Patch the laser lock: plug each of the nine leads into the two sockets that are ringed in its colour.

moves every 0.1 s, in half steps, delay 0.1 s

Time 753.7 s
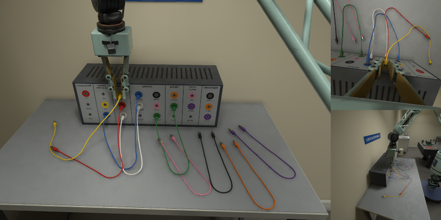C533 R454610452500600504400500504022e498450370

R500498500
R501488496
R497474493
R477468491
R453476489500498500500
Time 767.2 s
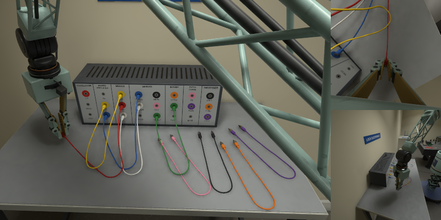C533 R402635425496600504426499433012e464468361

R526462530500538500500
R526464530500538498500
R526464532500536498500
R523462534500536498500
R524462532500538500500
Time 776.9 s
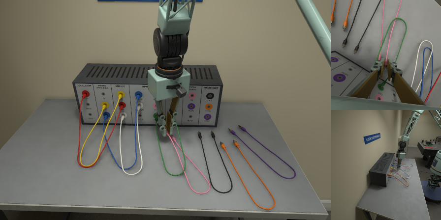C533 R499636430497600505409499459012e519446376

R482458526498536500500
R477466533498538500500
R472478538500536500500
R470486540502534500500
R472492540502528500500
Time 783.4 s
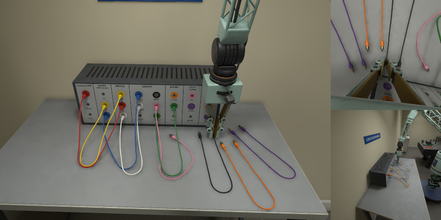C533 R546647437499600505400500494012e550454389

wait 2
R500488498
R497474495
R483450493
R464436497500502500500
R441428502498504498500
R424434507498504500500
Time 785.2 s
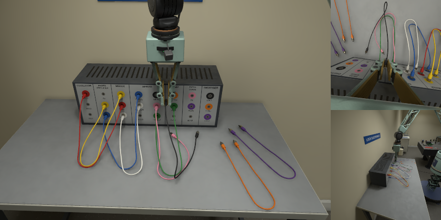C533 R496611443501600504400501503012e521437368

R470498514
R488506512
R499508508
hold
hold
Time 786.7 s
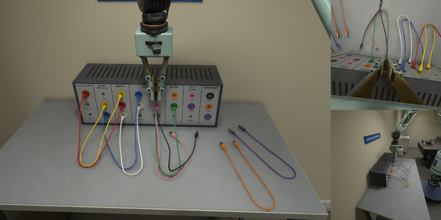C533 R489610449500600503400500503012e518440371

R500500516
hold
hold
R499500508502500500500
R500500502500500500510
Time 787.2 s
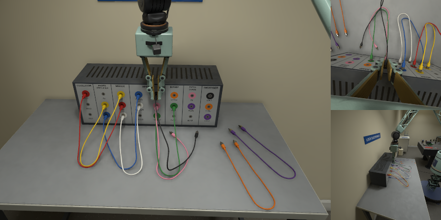C533 R489610450500600504400500503012e518441371

R500500500
hold
hold
R500498500
R500488498
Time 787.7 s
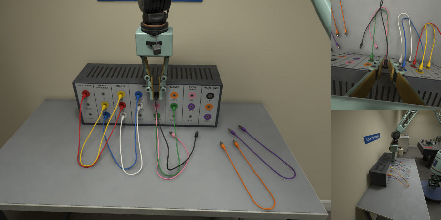C533 R489610450500600504400500503022e518440371

R503476492
R516470484
R534474477
R561498467500496500500
R580520461500492500500
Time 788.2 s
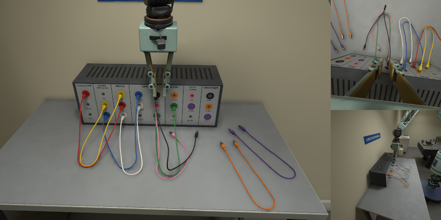C533 R496605445500600505400500502022e523434366

R591538459498490500500
R591544461498490500500
R589550460500490498500
R589552460500488498500
R589552460498488498500
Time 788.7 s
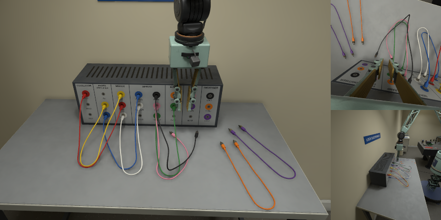C533 R517616435499600505400499494022e533433367

R588554464498490498500
R586554464500490498500
R584556464500490498500
R582556465500490498500
R576554467500492498500
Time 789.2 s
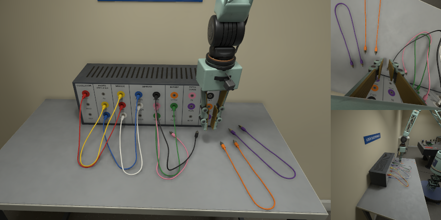C533 R540630426498600505401499483022e546437374

R563550473499494496500
R545540480
R524532489
R511522496
R502512498
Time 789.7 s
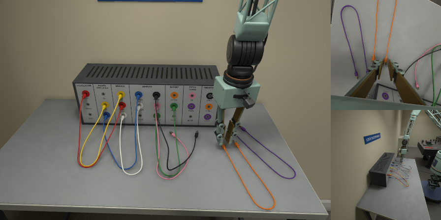C533 R553641421498600505402500480022e555444381

R500504500
R500500500500500500500
hold
hold
R500512500
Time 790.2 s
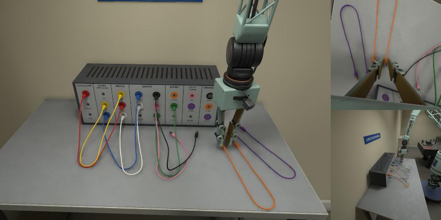C533 R553642421499600505402500480022e555445382

R500524500
R500528500
R498520500
R500510500
R500504500
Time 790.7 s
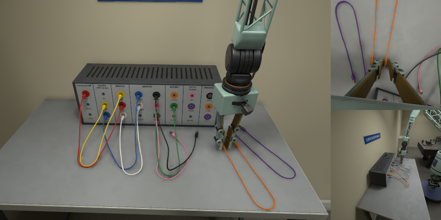C533 R553648421499600505402500480022e555449386

hold
R500500500500502500478
R500500500
R500500500500500500500
hold
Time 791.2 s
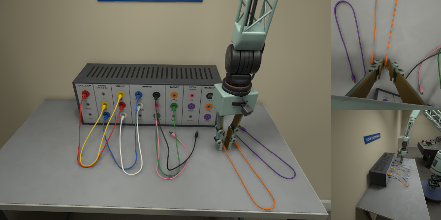C533 R553648421499600505402500481016e555449386

hold
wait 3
R498486500
R493472503
R476452511500502500500
R456440524500506500500
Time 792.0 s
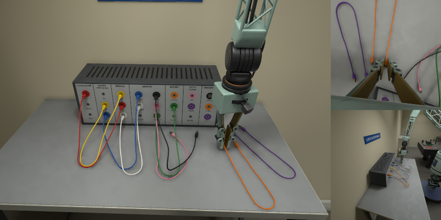C533 R552645421499600505402500480012e555447384

R435434531500510500500
R422436537500512500500
R415442540500514500500
R413444542500514502500
R413446542500514502500
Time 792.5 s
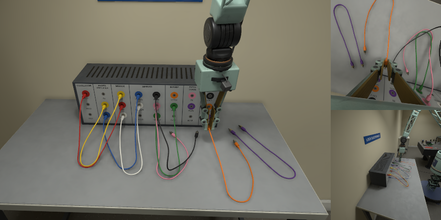C533 R535628429500600505401501490012e543437374

R413448544502512502500
R417450542502512502500
R422454539502512502500
R434460535501508504500
R449470531
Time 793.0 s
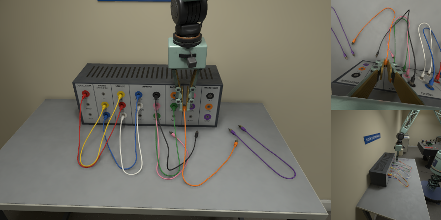C533 R513615440501600505400501502012e530435369

R472484524
R489494519500502502500
hold
hold
hold
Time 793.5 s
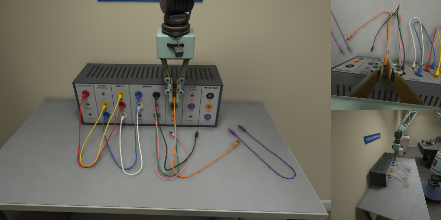C533 R506610446500600505400500504012e528435369

R500500500
hold
R499500506
R501500510
R500500512
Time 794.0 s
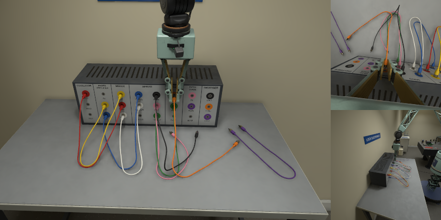C533 R506610446500600505400500504012e528435369

R500500514
R500500516502498500500
R501500518504498501500
R501500520506500501500
R501500522
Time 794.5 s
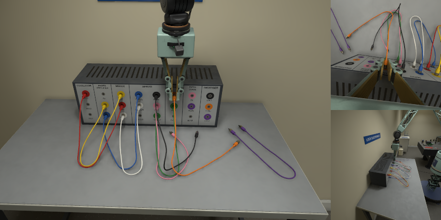C533 R506610448500600504400500503012e528437370

R499500518
hold
hold
R499500508
R500500502502500500510
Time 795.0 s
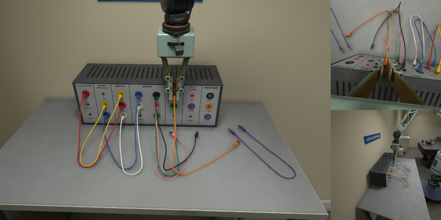C533 R506610449500600505400500504012e528437371

R500500502
hold
hold
R498498498
R499488494
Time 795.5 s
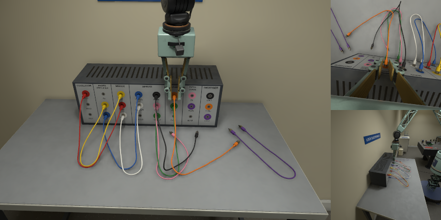C533 R506610450500600505400500504022e528437371

R504476486
R519470481500498500500
R540478477500496500500
R568504480498488500500
R591528483498480500500
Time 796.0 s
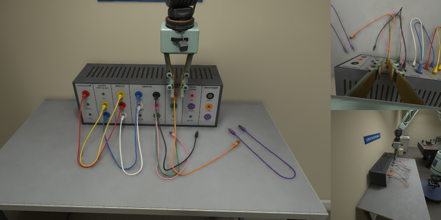C533 R510605446500600506400500502022e531432366

R600548490498476500500
R600554492498474500500
R598560496500474498500
R599560498500474498500
R598562496500474498500
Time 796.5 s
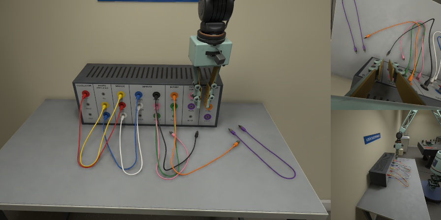C533 R535617443498600505402499481022e546435373

R596564496500474498500
R591564497500476498500
R585562498503478496500
R569556498503486496500
R551548497500492498500
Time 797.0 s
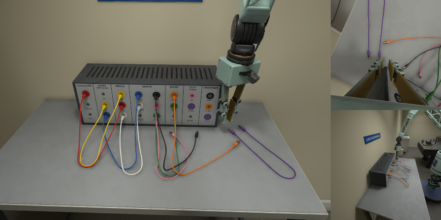C533 R560634442497600504409499459022e562445383

R529536498
R510524499
R500512500
hold
hold
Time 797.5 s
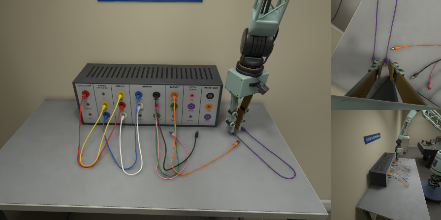C533 R567642442497600504411499455022e567452388

R500498500
hold
hold
R500512500500502498500
R500524500
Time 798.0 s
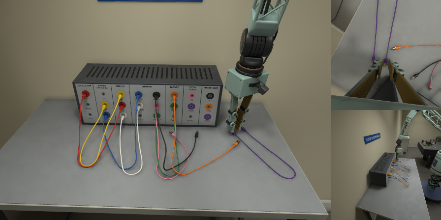C533 R567642442497600504410500455022e567451388

R498528502500502500500
R500520502
R500510500
hold
hold
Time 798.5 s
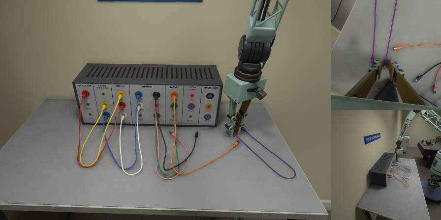C533 R567648442498600504410500457022e567455390

R500500500502500500478
hold
R500500500500500500500
hold
hold
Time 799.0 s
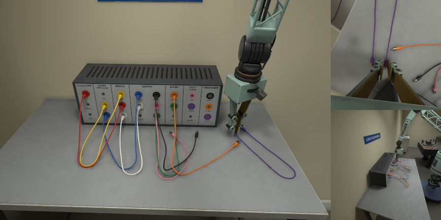C533 R567647442498600505410500457012e567455390

hold
R500488498
R497476495500502500500
R487464494500508500500
R473464494498516500500
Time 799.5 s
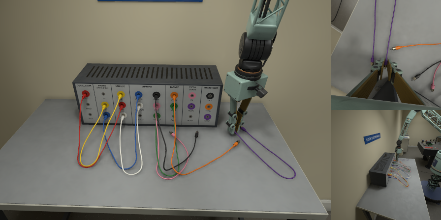C533 R567644442498600505409500458012e567453389

R458468496498524500500
R450474499498532500500
R443484502498534500500
R441488503500534500500
R445492504500532500500
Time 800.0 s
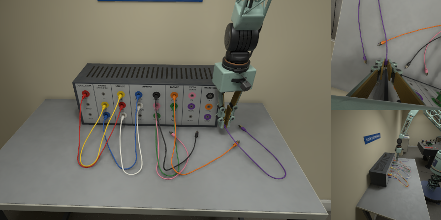C533 R554637441500600505402501482012e558447384

R449492503500530502500
R451494505500522502500
R456494508500514502500
R472496512
R490498515500502502500
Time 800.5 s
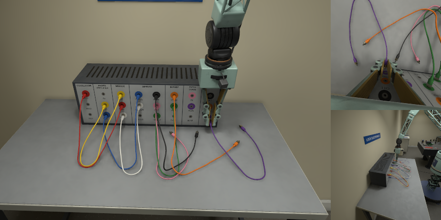C533 R542635443501600505400501503012e547447383

hold
hold
R502500500502500500500
hold
hold
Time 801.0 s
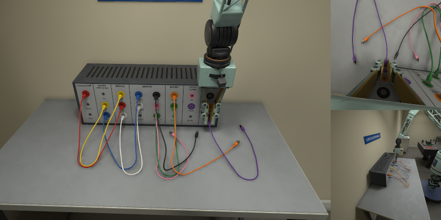C533 R541635444500600505400500504012e547447384

R499500504
R501500510
R500500512
R500500514
R500500516502500500500
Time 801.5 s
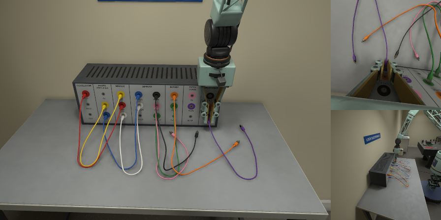C533 R541635446500600504400500504012e547448384

R501500518504500501500
R501500520
R500500524506500499500
hold
hold
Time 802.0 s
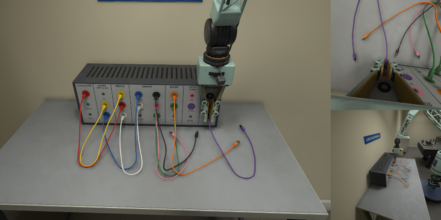C533 R541635448501600505400500504012e547449385

R501500508502500502500
R500500502500500502510
hold
hold
hold
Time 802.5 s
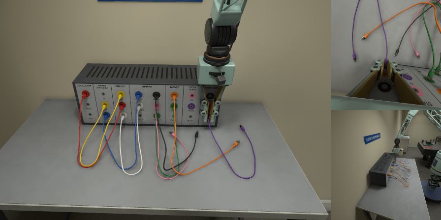C533 R541635448500600504400500504016e548449385

hold
R500500498
R500498498
R501490494
R502480488
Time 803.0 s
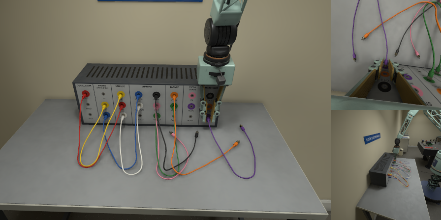C533 R541635448500600505400500504022e547449385

R509472477500506500500
R518472470500512500500
R527484466500522500500
R533498466498530500500
R535508469498534500500
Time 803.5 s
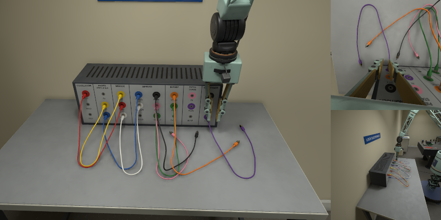C533 R546630441501600506401500515022e550442380

R537512469498536500500
R537514467498536500500
R537516469500536500500
R537518471500536498500
R537518471498536498500
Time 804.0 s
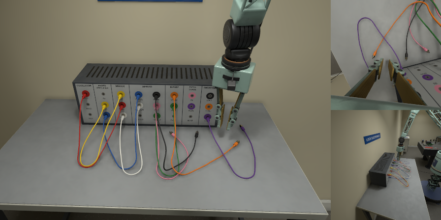C533 R555633433502600505412499547022e555441379

R534518473498532498500
R532520474498530500500
R528524476500524500500
R525528479500516498500
R516524488500508498500
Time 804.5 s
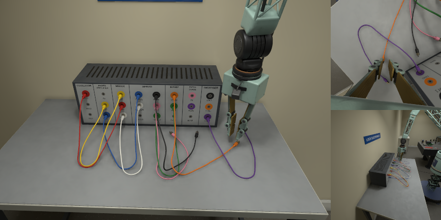C533 R564639426503600504427499569022e561443381

R505518497
R500510500
R500504500
hold
hold
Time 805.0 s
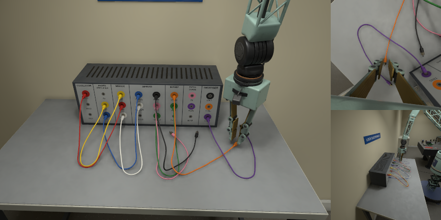C533 R566642425504600504429500570022e562446383

R501512496
R501522494
R501526494
R500520498
R500512500
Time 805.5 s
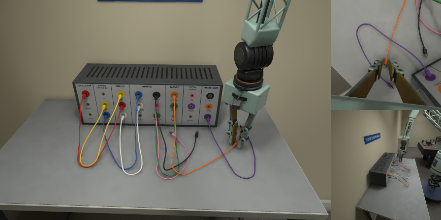C533 R566646424504600504429500570022e562449386

hold
hold
R500500500500500500478
hold
hold
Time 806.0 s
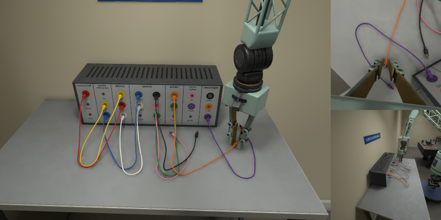C533 R566648424504600504429500570022e562450387

hold
hold
hold
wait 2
R498486500
R493472503500498500500
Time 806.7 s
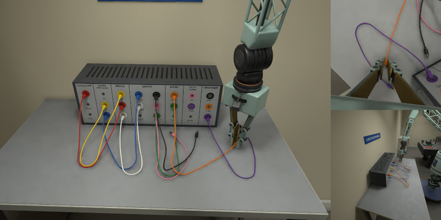C533 R566647424504600504429500570012e562450387

R482460514500486500500
R468460524498476500500
R462460527498468500500
R461464529500464500500
R463468529500462502500
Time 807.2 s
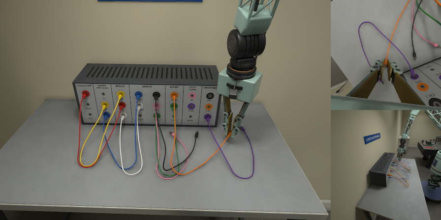C533 R559637429504600504417501556012e558444382

R461468529500460502500
R461470529500460502500
R461470529502462502500
R462472527500464502500
R464472527500466500500
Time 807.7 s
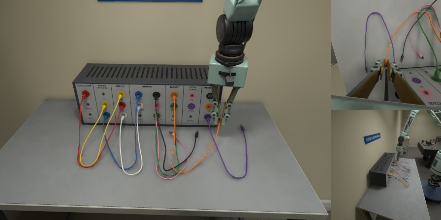C533 R549629436502600505403500523012e552440378

R465472529502472500500
R467474530502480502500
R480482527500490502500
R491492521500496502500
R498500512
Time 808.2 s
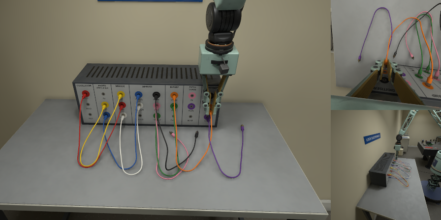C533 R541623444501600504400500504012e548439376

hold
R500500500
hold
hold
R501500504
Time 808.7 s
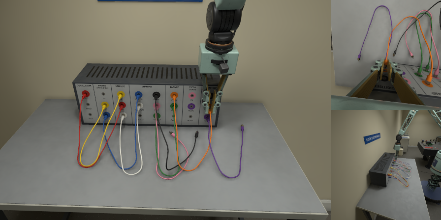C533 R541623444500600505400500503012e548439377

R501498510
R500500514
R500500514
R502500514
R501500518504500499500
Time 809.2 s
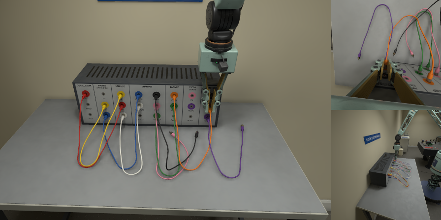C533 R541623447500600504400500504012e548440378

R501498520
R499498520
R500498516504500501500
hold
hold
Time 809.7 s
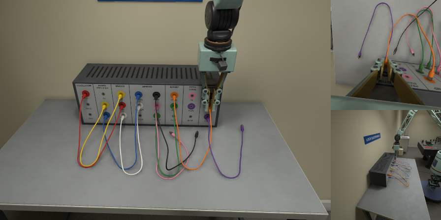C533 R541623448500600504400500504012e548441378

R499498508
R500498502502500500510
R500498502500500500500
R500498502
hold
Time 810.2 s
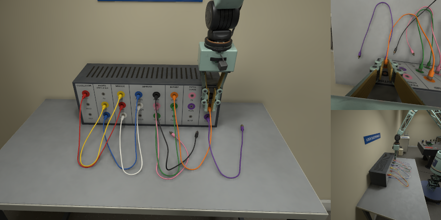C533 R541623448500600504400500504021e548441378

R500498498
R501486496
R497474492
R483466479502504500500
R466474467502508500500
